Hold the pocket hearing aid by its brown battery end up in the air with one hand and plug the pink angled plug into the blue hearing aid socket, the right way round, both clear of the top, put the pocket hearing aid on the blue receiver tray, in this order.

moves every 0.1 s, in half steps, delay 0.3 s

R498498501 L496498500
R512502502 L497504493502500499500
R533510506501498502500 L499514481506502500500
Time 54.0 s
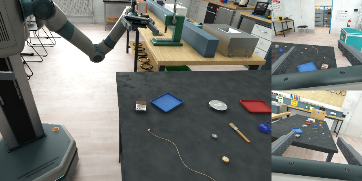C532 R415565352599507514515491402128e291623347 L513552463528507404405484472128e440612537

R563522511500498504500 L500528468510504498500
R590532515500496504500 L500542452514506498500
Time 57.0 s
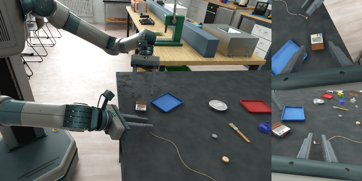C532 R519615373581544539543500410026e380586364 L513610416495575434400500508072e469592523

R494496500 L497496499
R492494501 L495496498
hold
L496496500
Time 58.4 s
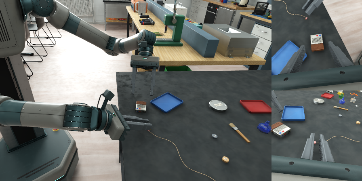C532 R519615373581544539543500410015e380586365 L513612415495575434400500508069e468594522

R499512503 L495526493499500498500
R496508502 L497518497
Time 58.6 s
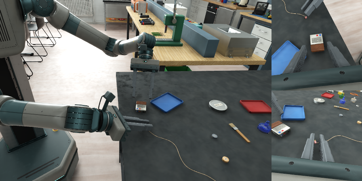C532 R519617374581544539543500410015e381586366 L513615413494574433400500508064e467596521

hold
L497504499500500500497
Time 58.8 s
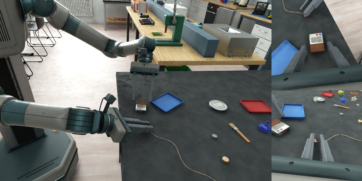C532 R520619374581544538543500410015e381585367 L513619412494574433400499508064e467597520

L497500499500500500497
hold
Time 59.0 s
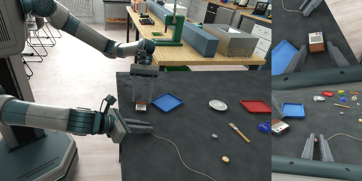C532 R520620374581544538542500409015e381585367 L513620412495574433400500508064e466597521

hold
hold
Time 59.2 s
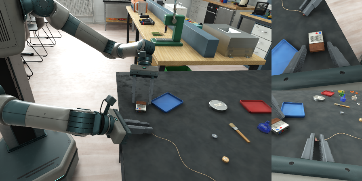C532 R520620374581544538542500409015e381585367 L513621412495574433400500508061e466597520

hold
R496496502500500500485 L496496502500500500460
L496496502500500500460
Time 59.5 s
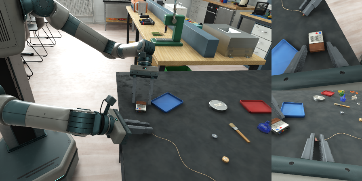C532 R520620374581544538542500409015e381585367 L513621412495574433400500508061e466597520

L496498502500500500490
L498498501500500500490
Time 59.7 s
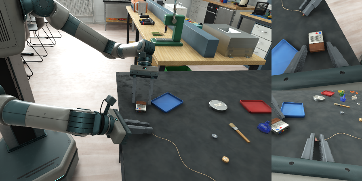C532 R520620374582544538542500409000e381585367 L513621412495574433400500508045e466597520

L498496501500500500490
hold
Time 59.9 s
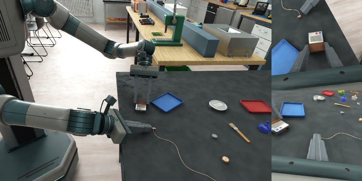C532 R520620374581544538542500409000e382585367 L513621412494574433400500508045e466597520

hold
hold
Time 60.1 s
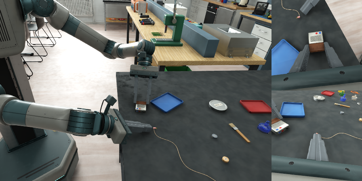C532 R520620374581544538542500409000e382585367 L513621412494574433400500508045e466597520

R496496500
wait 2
R496494502500500500515
R496488500500500500526
R491478499
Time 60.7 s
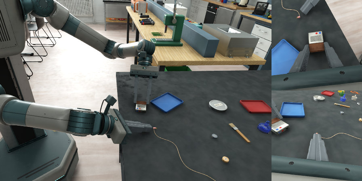C532 R520620374581544538542500409000e382585367 L513621412494574433400500508045e466597520

R488468496
R483466496
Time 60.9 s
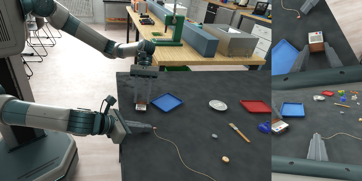C532 R520620374581544538542500409000e382585367 L513621412494574433400500508045e466597520

R484468498
hold
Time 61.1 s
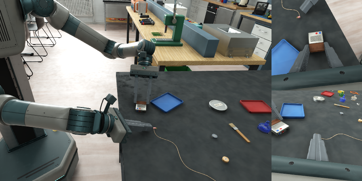C532 R519618374581544538542500409002e381586366 L513621412494574433400500508045e466597520

R491486499
hold
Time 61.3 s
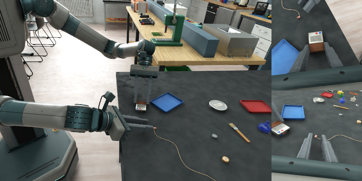C532 R518615373581544538542500409026e379586364 L513621412494574433400500508045e466597520

hold
hold
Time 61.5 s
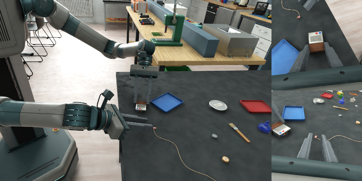C532 R518614373581544538542500409026e379587363 L513621412494574433400500508045e466597520

hold
hold
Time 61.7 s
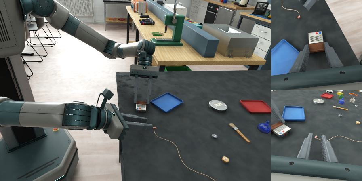C532 R518614373581544538542500409026e379587363 L513621412494574433400500508045e466597520

hold
R506498509500510500497e506508519
R515498516500520500500e504514526
R522500521498532501496e500520526
R524498521498538501500e499514518
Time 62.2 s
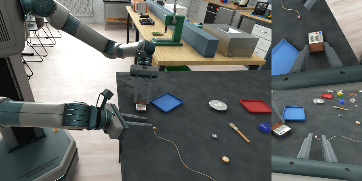C532 R518614373582544537541500409023e379587364 L513621412494574433400500508045e466597520

R515496516499530498500e500504500
Re500488483
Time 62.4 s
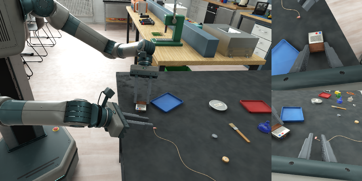C532 R520615375584545531534500406019e379589366 L513621412494574433400500508045e466597520

Re502476469
Re503468464
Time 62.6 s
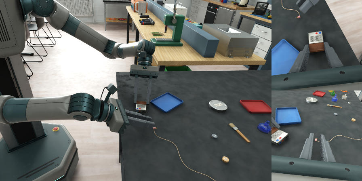C532 R522615376587545522525500403019e378590367 L513621412494574433400500508045e466597520

Re505464464
Re507458465
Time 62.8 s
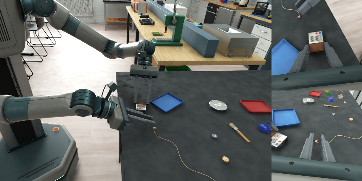C532 R522614377588544519522500402019e378589364 L513621412494574433400500508045e466597520

R496498500500502500496e509460468
R499502498500512500500e508472484
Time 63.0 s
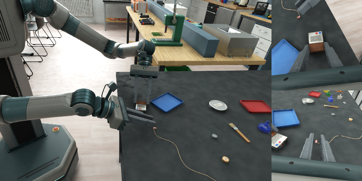C532 R522614377588544519521500402019e378586361 L513621412494574433400500508045e466597520

R504504500500526500500e511494511
R510508503502530499500
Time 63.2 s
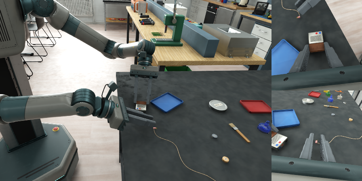C532 R522615377588544519521500402015e378583358 L513621412494574433400500508045e466597520

R514512503501528497500
R512520502501520497500
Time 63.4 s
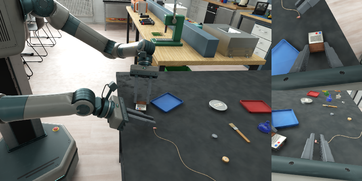C532 R523615376589544514516500401015e378582357 L513621412494574433400500508045e466597520

R506526500
R502520499
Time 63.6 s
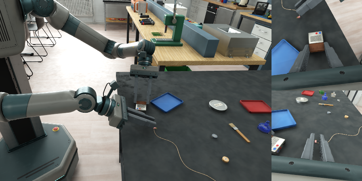C532 R524616377590544507507500400015e379584361 L513621412494574433400500508045e466597520

hold
R498502501
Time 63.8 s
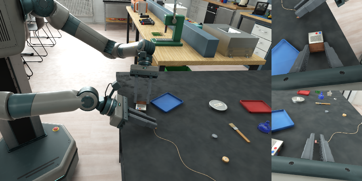C532 R525618377590543503503500400015e380586364 L513621412494574433400500508045e466597520

hold
hold
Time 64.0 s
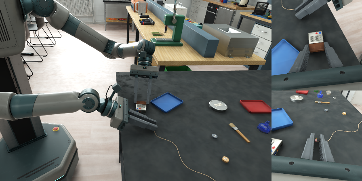C532 R526620376590543502503500400015e380586365 L513621412494574433400500508045e466597520

hold
hold
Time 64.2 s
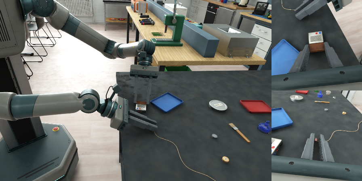C532 R526620376590543502503500400015e380587365 L513621412494574433400500508045e466597520

hold
R497496503500500500495
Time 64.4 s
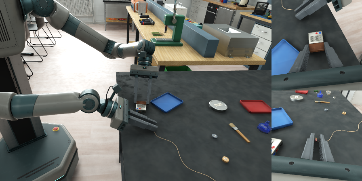C532 R526620376590543502503500400015e380587365 L513621412494574433400500508045e466597520

hold
hold
